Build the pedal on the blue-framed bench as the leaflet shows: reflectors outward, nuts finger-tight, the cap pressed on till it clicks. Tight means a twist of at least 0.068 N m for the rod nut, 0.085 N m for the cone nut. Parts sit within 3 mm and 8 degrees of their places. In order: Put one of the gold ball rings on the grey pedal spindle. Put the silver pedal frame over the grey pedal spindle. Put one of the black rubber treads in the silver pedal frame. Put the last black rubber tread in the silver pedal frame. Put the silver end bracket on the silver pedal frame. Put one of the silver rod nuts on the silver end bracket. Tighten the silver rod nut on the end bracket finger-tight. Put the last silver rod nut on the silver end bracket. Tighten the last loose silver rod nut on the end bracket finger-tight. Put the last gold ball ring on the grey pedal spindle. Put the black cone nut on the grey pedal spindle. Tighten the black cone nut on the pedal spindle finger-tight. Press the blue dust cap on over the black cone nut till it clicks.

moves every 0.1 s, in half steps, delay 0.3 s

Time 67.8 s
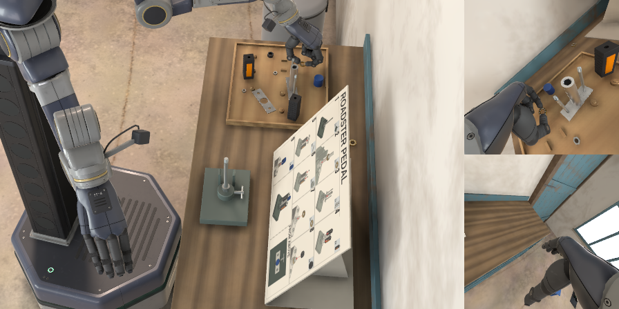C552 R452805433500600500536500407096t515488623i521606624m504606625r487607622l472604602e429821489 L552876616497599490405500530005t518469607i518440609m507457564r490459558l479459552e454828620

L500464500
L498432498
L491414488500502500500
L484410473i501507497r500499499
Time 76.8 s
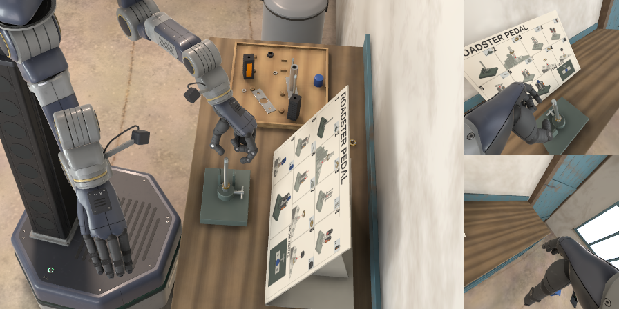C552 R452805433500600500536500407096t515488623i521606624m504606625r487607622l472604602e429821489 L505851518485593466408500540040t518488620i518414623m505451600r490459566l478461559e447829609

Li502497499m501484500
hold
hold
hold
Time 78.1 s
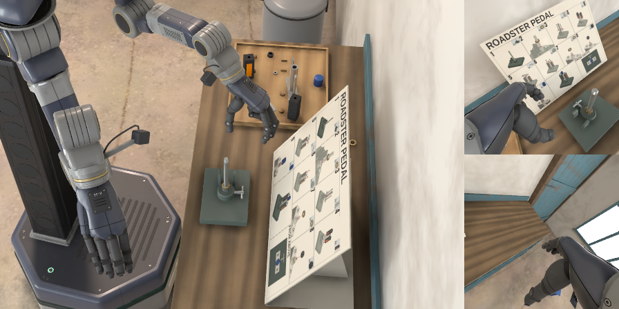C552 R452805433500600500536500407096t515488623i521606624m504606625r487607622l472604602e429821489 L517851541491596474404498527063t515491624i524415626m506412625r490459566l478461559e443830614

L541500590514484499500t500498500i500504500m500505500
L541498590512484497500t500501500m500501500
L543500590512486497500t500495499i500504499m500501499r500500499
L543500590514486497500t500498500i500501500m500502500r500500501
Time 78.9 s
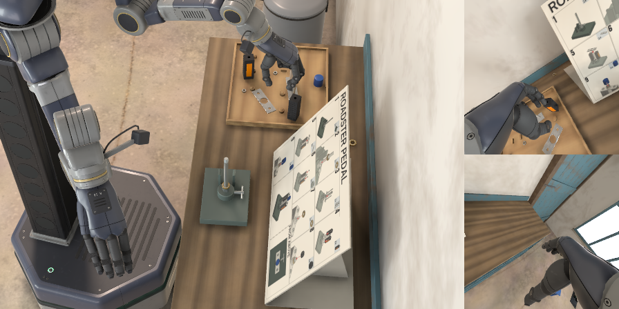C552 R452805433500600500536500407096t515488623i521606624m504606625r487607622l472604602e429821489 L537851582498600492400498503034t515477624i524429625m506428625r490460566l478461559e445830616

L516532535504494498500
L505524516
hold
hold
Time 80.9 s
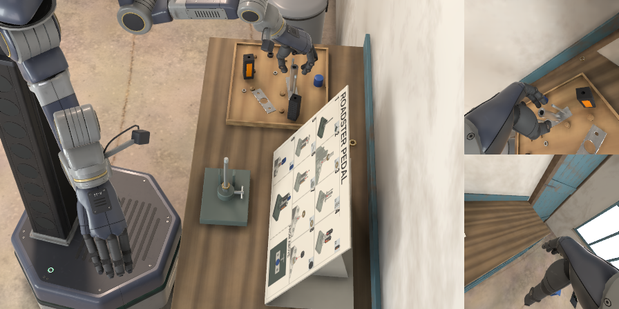C552 R452805433500600500536500407096t515488623i521606624m504606625r487607622l472604602e429821489 L545861598500600501400500494034t515478624i524429625m506429625r490460566l478461559e445830617

Lt500495500i500504500m500504500
hold
Lt500496500i500504500m500504500
Lt500497500i500504500m500504500
Lt500497500m500504500
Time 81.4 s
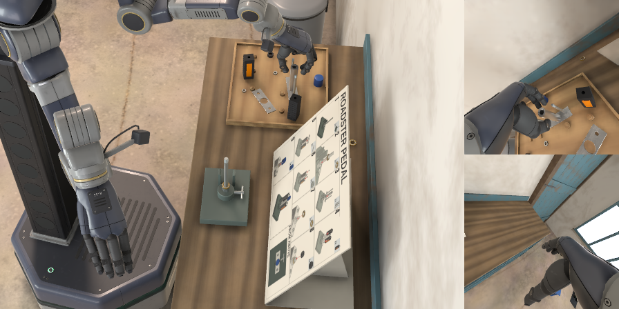C552 R452805433500600500536500407096t515488623i521606624m504606625r487607622l472604602e429821489 L545861598500600501400500494027t515474624i524432625m506432625r490460566l478461559e445830617

Lt500496500i500504500m500504500
Lt500496500i500504500m500504500
Lt500501500i500504500m500504500
Li500504500m500504500
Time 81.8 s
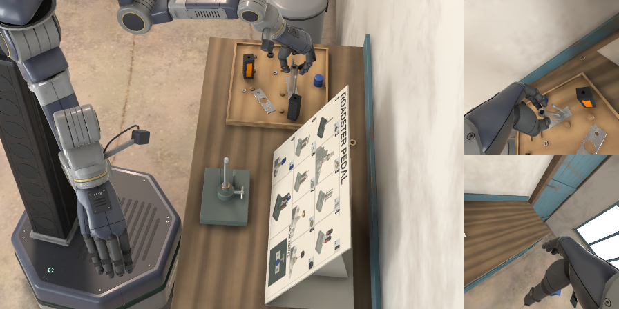C552 R452805433500600500536500407096t515488623i521606624m504606625r487607622l472604602e429821489 L545861598500600501400500494019t515471624i524437625m506437625r490460566l478461559e445830617

Li500504500m500505500
Li500505500m500499500
Li500505500
Lt500493499i499501499m500502499r500500499
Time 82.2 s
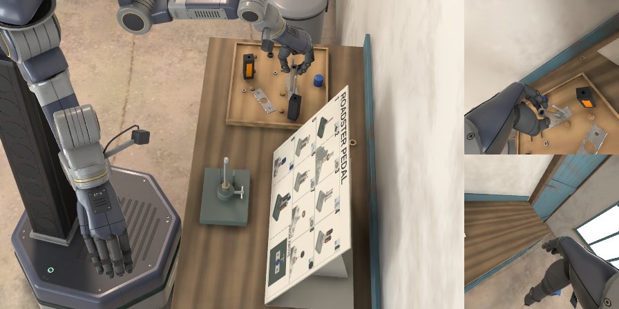C552 R452805433500600500536500407096t515488623i521606624m504606625r487607622l472604602e429821489 L545861598500600501400500494016t515472624i524441625m506441625r490460566l478461559e445830617

Lt501486497i499504498m500507498r500500497l501500498
Lt501488497i499503498m500506498
L498496502t501489497i499506498m499506498r500500497l501500497
L498474500t501487496i498507497m499507497r500500497
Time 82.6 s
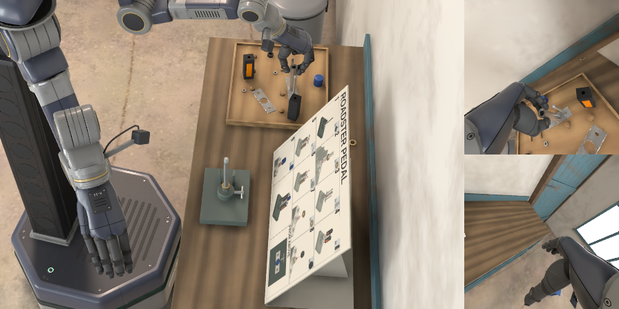C552 R452805433500600500536500407096t515488623i521606624m504606625r487607622l472604602e429821489 L545861598500600501400500494014t515471624i524442626m506441625r490460566l478461559e445830617

L500456500t501486496i498508497m499508497r500500497l500500498
L500464500t502484495i498508497m500509496r500500497l500500498
L498484502t502483494i498509497r500500497l500499498
Lt502480493i498510496m500510495l500499498
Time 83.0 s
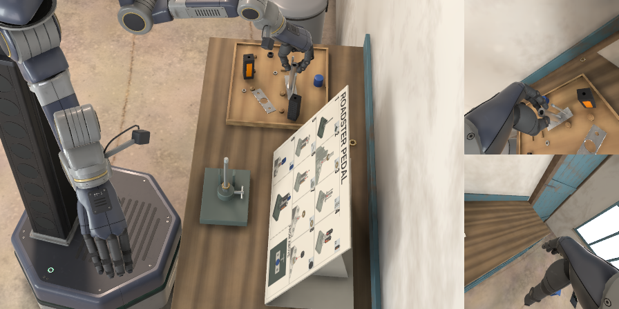C552 R452805433500600500536500407096t515488623i521606624m504606625r487607622l472604602e429821489 L545858598500600501400500494012t515469624i524442625m506442625r490460562l479461556e446830616

Lr500499497l500499498
L498492502l500499498
L498464500l500499498
L496436494r499499499
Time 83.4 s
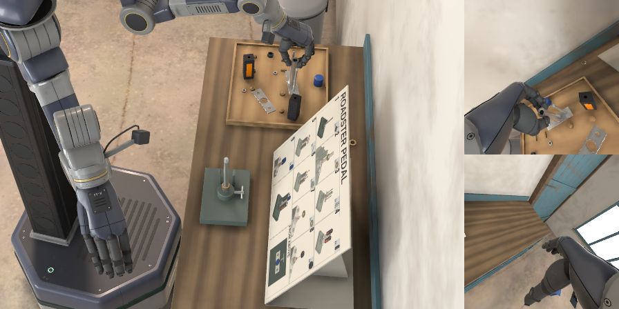C552 R452805433500600500536500407096t515488623i521606624m504606625r487607622l472604602e429821489 L545855598500600501400500494012t515469624i524443625m507442625r490460559l479460553e447829616

L482428467500502500500
L469434440
L458448422500504500500r500498499
L455460412500504500500
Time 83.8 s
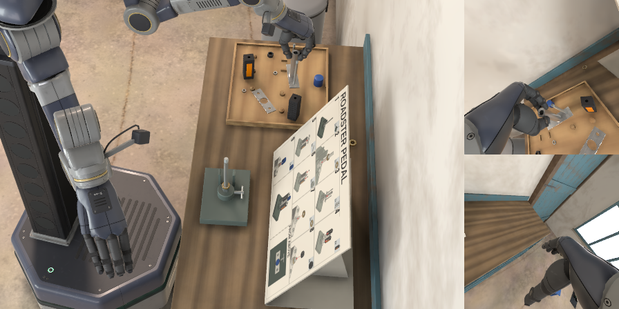C552 R452805433500600500536500407096t515488623i521606624m504606625r487607622l472604602e429821489 L544844595500600500400500494011t515469624i524443625m507442625r490458557l478459551e451828615

L455468410500504500500
L453472410500504500500
L453472410500504502500
L453472410500506502500
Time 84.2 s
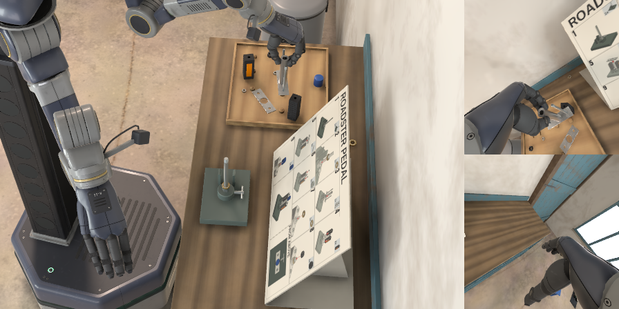C552 R452805433500600500536500407096t515488623i521606624m504606625r487607622l472604602e429821489 L535835579501600501400501497011t515469624i524443625m507442625r490457556l478459551e452828612

L455472410500506500500
L455472410
L453470412500504500500
L453470412500506500500
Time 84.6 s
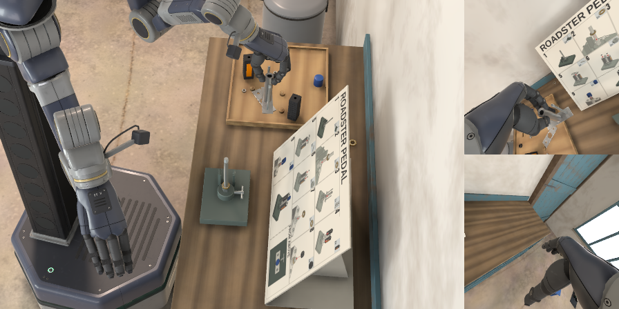C552 R452805433500600500536500407096t515488623i521606624m504606625r487607622l472604602e429821489 L525830558500600501400500500011t515469624i524443625m507442625r490457556l478459551e455826605

L455470410
L453470410500504500500
L453472412500506500500
L455474414
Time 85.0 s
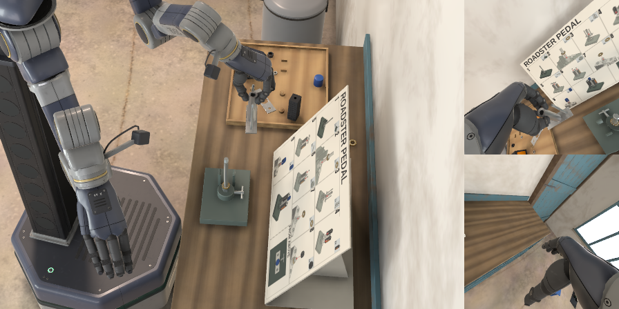C552 R452805433500600500536500407096t515488623i521606624m504606625r487607622l472604602e429821489 L515824538501600502400501504011t515469624i524443625m507442625r490457556l478459551e459821595

L460480426500504498500
L469490444
L482512467498502500500
L491526486
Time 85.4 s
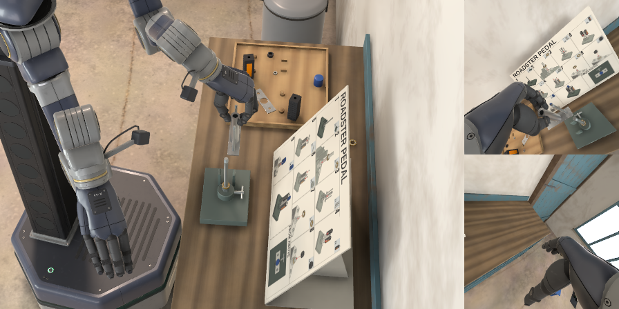C552 R452805433500600500536500407096t515488623i521606624m504606625r487607622l472604602e429821489 L505818517501600502400501506011t515469624i524443625m507442625r490457556l478459551e460813581

L496520500
Li498509497m499511494
hold
hold
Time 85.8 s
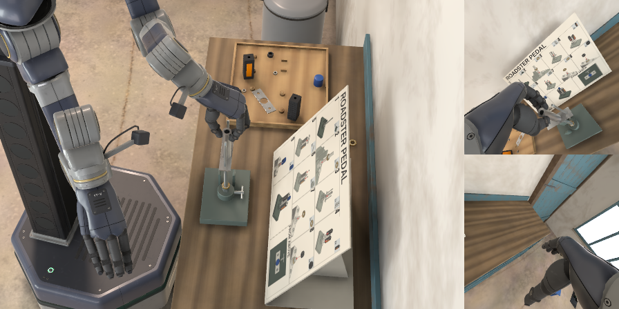C552 R452805433500600500536500407096t515488623i521606624m504606625r487607622l472604602e429821489 L502822511501600502400501508011t515469624i524443625m507442625r490457556l478459551e459811577

hold
hold
hold
hold
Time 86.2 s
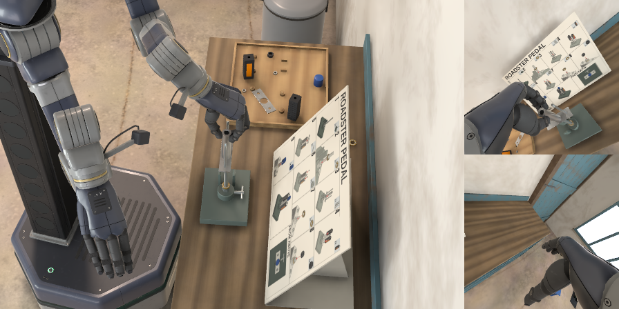C552 R452805433500600500536500407096t515488623i521606624m504606625r487607622l472604602e429821489 L502822511501600502400501508012t515469624i524443625m507442625r490457556l478459551e458811578

hold
L496500504500500498500
L494506502500498496500
L496508502
L498508502
L498510504
L498510504
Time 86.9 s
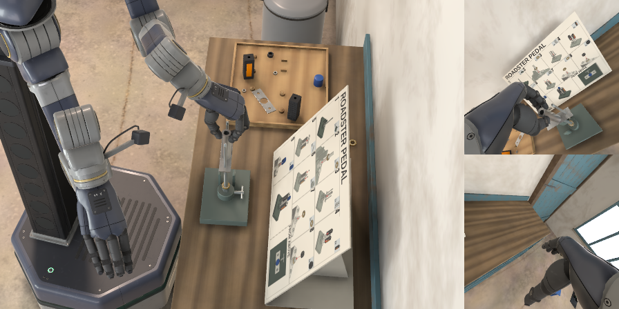C552 R452805433500600500536500407096t515488623i521606624m504606625r487607622l472604602e429821489 L502823511503600502400502507012t515469624i524443625m507442625r490457556l478459551e458812578

L498508502
L498508502
hold
hold
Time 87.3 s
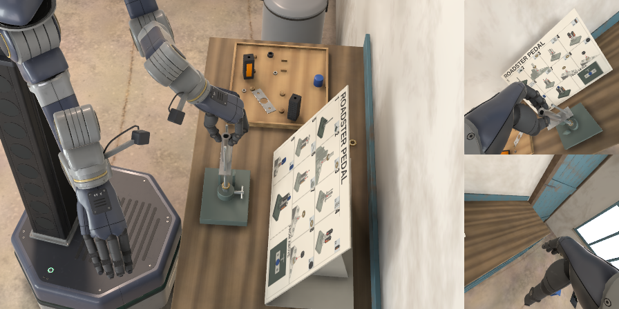C552 R452805433500600500536500407096t515488623i521606624m504606625r487607622l472604602e429821489 L502826511503600502400503507012t515469624i524443625m507442625r490457556l478459551e457813579

hold
L498520502
L498544502
L498556504
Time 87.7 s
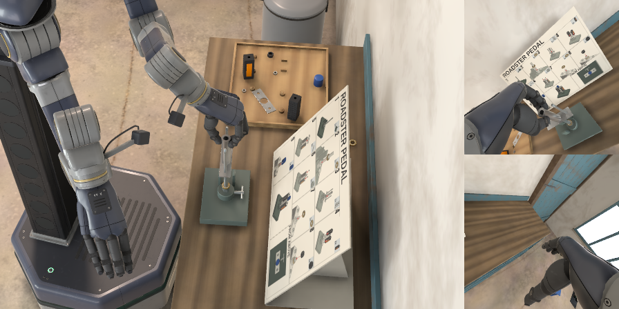C552 R452805433500600500536500407096t515488623i521606624m504606625r487607622l472604602e429821489 L502827511503600502400503507012t515469624i524443625m507442625r490457556l478459551e457813580

L500556504t501481493
L500552504
L498546504
L498532502
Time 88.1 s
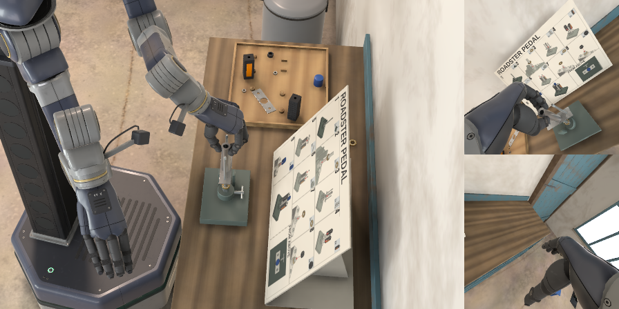C552 R452805433500600500536500407096t515488623i521606624m504606625r487607622l472604602e429821489 L502837511503600502400503507012t515469624i524443625m507442625r490457556l478459551e455817583

L498520502
L498512502
L498510502
L498506502
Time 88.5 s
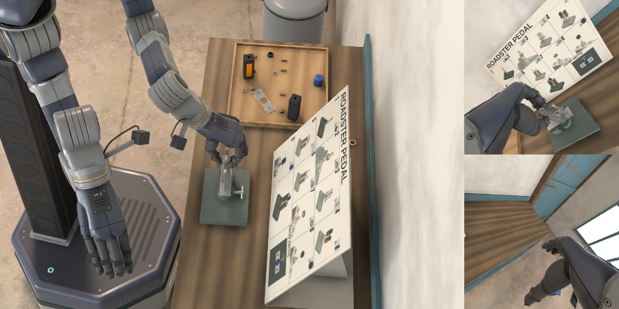C552 R452805433500600500536500407096t515488623i521606624m504606625r487607622l472604602e429821489 L502847511503600502400503507012t515469624i524443625m507442625r490457556l478459551e454819585

hold
hold
Lt500485496i499506498m499509496
Lt500495499i500502499m500503499
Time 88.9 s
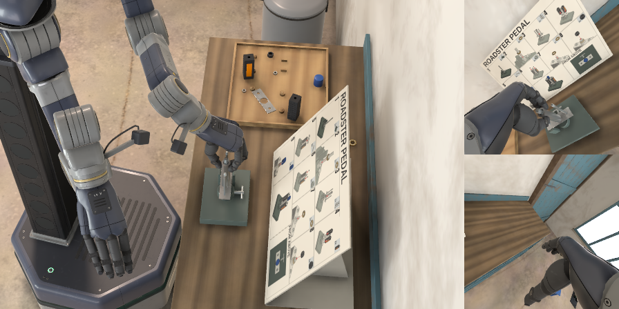C552 R452805433500600500536500407096t515488623i521606624m504606625r487607622l472604602e429821489 L502849511503600502400503507012t515469624i524443625m507442625r490457556l478459551e454819586

Lt500501500i500499500m500499500
Lt500502500i500498500m500498500
Lt500503500i500497500m500497500
Lt500504500i500496500m500496500
Lt500510500i500486500m500487500r500502503l500500503
Lt500507500i500488500r500501503l500501503
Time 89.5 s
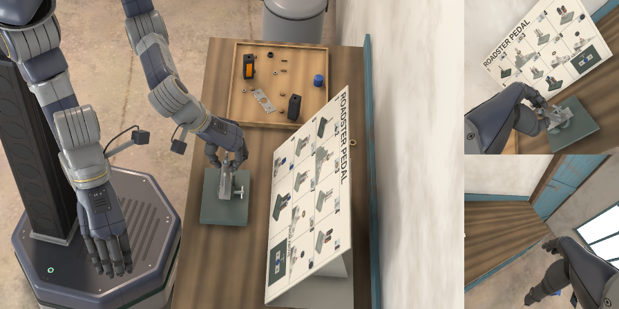C552 R452805433500600500536500407096t515488623i521606624m504606625r487607622l472604602e429821489 L502849511503600502400503507016t515472624i524441625m507440625r490457556l478459551e454819586

Lr500502506l501502506
Lr500501503l500501504
L500494504
L501468512r500500502l500500502
